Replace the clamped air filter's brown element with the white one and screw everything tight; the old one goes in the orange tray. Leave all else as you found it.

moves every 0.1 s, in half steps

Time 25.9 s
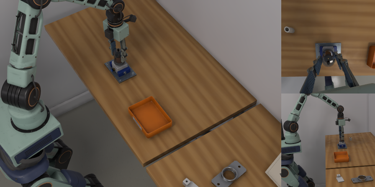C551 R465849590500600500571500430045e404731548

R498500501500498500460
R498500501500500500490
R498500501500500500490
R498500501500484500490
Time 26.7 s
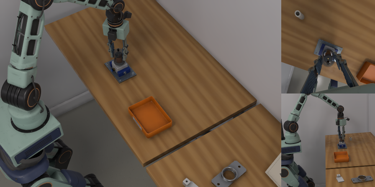C551 R465849590500600500593500463045e407730546

R498500501501390502500
R498500501501390502500
R498500501501392502500
R498500501501392502500
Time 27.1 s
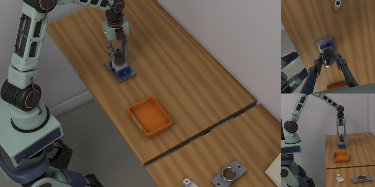C551 R465849590501600500585499553045e410729542

R498500501499392503500
R498500501499392503500
R498500501499390503500e524500479
R498500501499390503500
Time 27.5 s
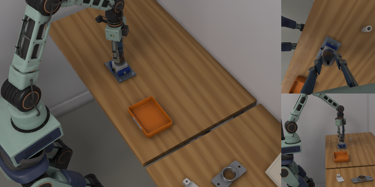C551 R465849590501600500528500596045e414729537

R498500501499390503500
R498500501499392503500
R498500501498392501500
R498500501498390501500
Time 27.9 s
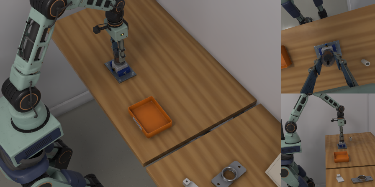C551 R465849590500600500438500579045e419729534

R498500501500392500500
R498500501500392500500
R498500501500392500500
R498500501500392500500
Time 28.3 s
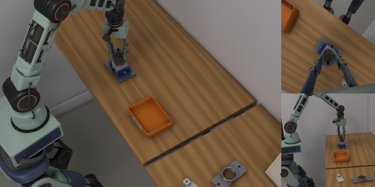C551 R465848590500600500402500518045e422730530

R498500501498392501500
R498500501499390503500
R498500501501392502500
R498500501499392503500
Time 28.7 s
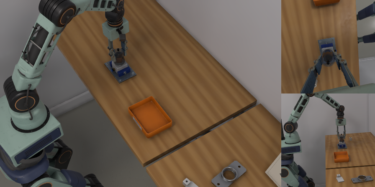C551 R465848590501600500427501432045e427731527

R498500501499390503500e532512476
R498500501499392503500
R498500501499390503500
R498500501499392503500
